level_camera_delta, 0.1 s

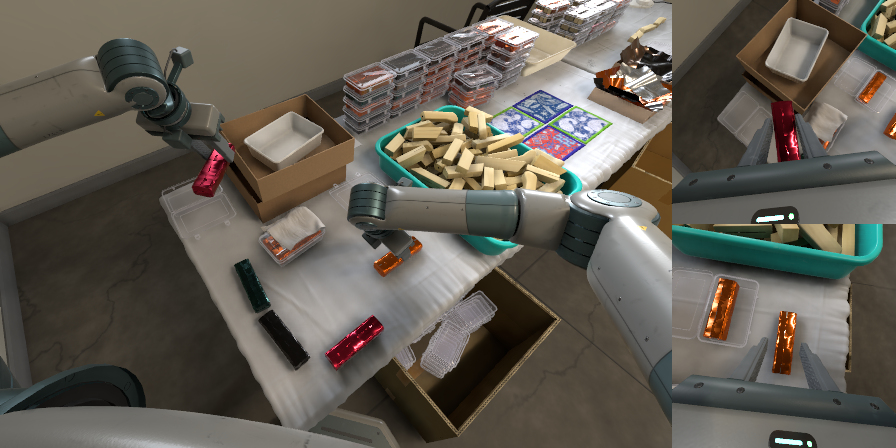R 149 657 427, 35 90 26, 60 0 -80, 59. L -255 455 531, 7 90 43, 99 -1 -15, 42. Base. Head 13 53. Camera 733, 0 80 60, 100 0 0

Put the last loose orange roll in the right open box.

R517533509500499500497 L500500500500500500498 B500500500
